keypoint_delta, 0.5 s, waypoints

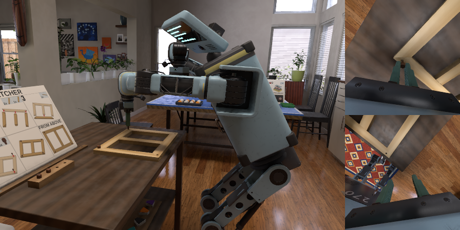R 35 149 1323, 0 100 0, -63 0 78, 50. L -228 329 1276, 0 100 0, 28 0 -96, 13. Base. Camera 1201, 1 21 98, 100 -3 0

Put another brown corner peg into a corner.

L501513500495501512502501488
